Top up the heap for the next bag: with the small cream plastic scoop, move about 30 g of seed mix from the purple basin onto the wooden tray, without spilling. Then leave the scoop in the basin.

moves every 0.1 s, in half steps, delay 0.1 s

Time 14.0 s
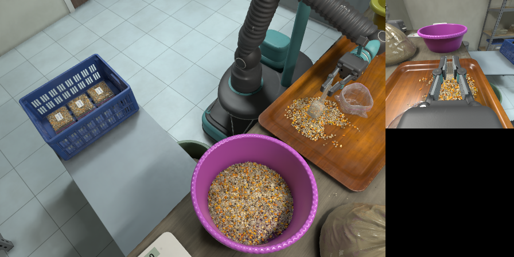C557 R583676390426503433433499574011e557648489

R509484492498516509500
R504478485503520505500
R489468476511526493500
R472460464516530477500
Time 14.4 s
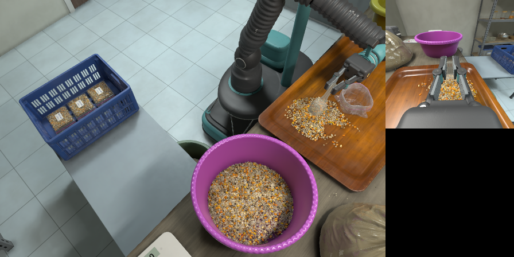C557 R585672388418500443443495582011e563650483

R449454451522530461500
R430452443525526451500
R414452435524518442500
R406454429522508438500
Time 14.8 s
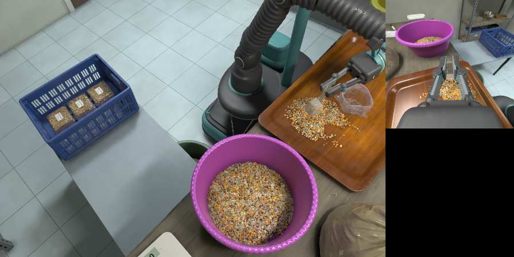C557 R573663377413535465460495592011e563653472

R400458424516496439500
R398462420508488442500
R402464415501478452500
R410468411495470462500
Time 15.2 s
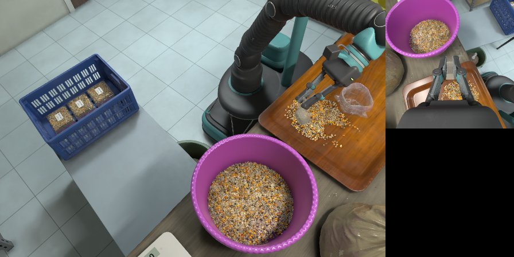C557 R551654360439572468457503590011e556658457

R417476409489464473500
R424486407485462483500
R431496408485462490500
R436506407485464496500
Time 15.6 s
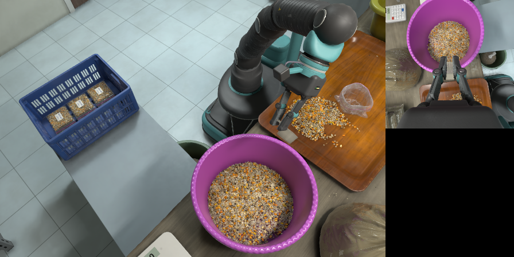C557 R534650341464579450437518575011e545664445

R441516408483468502500
R447522410484470507500
R454526417486472514500
R459530420486474517500
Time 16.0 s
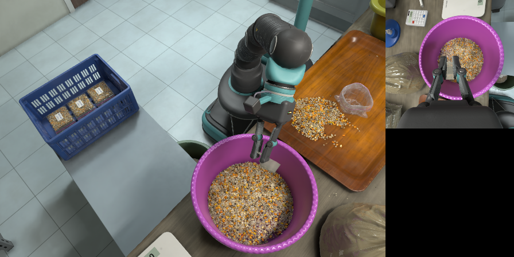C557 R521653322476572435421523556011e537670436

R466528431488480518500
R473528442490484518500
R483522455493486515500
R488514467494490511500
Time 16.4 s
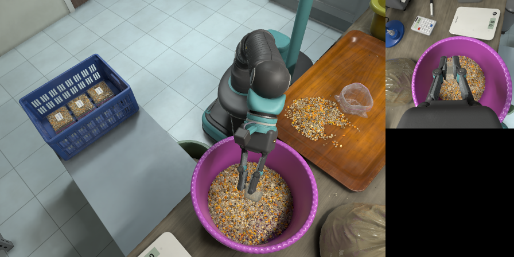C557 R514660309477564427411516542011e534674432

R494506482498494506500
R499502494
hold
hold
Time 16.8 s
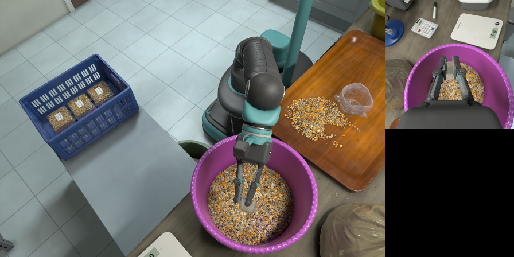C557 R513661305477562425409513539011e534675431

R500516490501500508500
R499534479500500516500
R496552471499502517500
R491560470496504515500
